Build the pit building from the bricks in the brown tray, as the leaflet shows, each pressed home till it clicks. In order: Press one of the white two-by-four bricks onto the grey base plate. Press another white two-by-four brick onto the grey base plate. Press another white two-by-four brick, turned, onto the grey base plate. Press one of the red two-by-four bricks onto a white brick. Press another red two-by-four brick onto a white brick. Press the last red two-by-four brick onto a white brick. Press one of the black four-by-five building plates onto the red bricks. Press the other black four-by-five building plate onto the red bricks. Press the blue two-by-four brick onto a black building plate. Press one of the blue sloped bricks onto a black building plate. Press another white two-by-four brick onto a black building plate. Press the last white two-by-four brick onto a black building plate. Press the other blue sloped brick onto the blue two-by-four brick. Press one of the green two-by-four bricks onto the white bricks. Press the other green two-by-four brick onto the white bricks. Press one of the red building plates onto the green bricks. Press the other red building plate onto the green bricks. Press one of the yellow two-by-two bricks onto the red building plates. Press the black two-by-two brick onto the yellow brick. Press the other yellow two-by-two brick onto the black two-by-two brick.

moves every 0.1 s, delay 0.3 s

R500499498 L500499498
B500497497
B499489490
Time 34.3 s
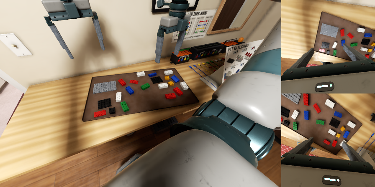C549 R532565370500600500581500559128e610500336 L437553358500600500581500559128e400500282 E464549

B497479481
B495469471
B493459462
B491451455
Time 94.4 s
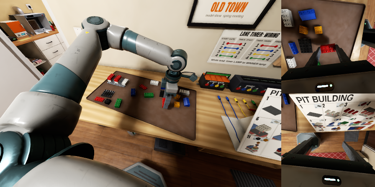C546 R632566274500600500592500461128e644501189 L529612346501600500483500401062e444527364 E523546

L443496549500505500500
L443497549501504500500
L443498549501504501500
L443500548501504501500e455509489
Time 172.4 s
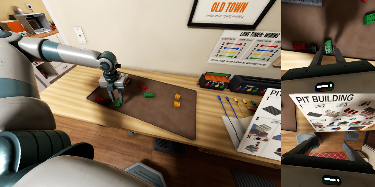C546 R633566274500600500592500461128e644501189 L460618350500600500599500488042e377534342 E523546

L499513499
L500507499
L500503499
hold
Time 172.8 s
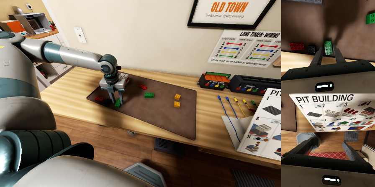C546 R633566274500600500592500461128e644501189 L460622350500600500599500489042e377535342 E523546

L499500500500500500460
L499499500500500500460
L499499499500500500469
hold
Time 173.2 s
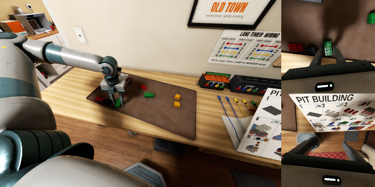C546 R633566274500600500592500461128e644501189 L460623350500600500599500488031e378535343 E523546

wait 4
L500500500
hold
hold
hold
L500485505500501500500
L499471513500502500500
L498460532500504500500
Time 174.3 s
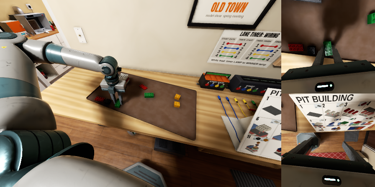C546 R633566274500600500592500461128e644501189 L460623350500600500599500488030e378535343 E523546

L498459549500506500500
L497463564500507500500e510486504
L497468572500508500500e515487508
L497473576501509500500e521488512
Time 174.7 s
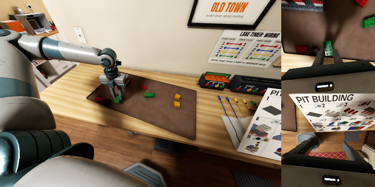C545 R633566274500600500592500461128e644501189 L460614356500600500599500486030e377533342 E523546

L496478577501509500500e525492515
L496484574502509500500e528494517
L496491569502508500500
L497499555502506500500
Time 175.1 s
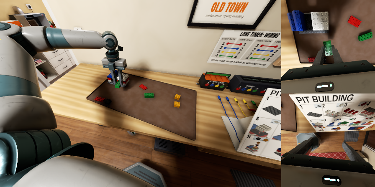C546 R633566274500600500592500461128e644501189 L459603383501600499597499475030e383528345 E523546

L498506540502505501500
L499507522
L499505510
hold
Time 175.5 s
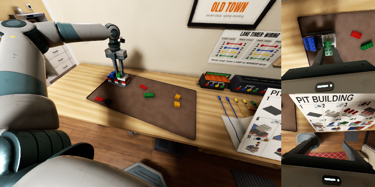C546 R632566274500600500592500461128e644501189 L458601401501600499595499468030e390528349 E523546

hold
hold
hold
L500501499
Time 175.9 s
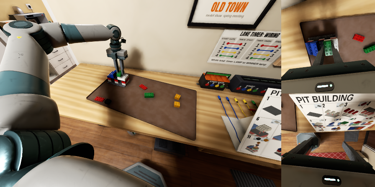C546 R632566273500600500592500461128e644501189 L458603406500600500594500466030e393529351 E523546

L500503498
L500504498
L499505499
L499506499
L499508499
L499511499
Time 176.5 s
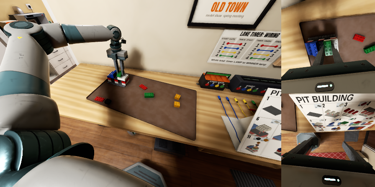C546 R632566273500600500592500461128e644501189 L458604405500600500594500466030e393529351 E523546

L499516499
L499516499
hold
hold
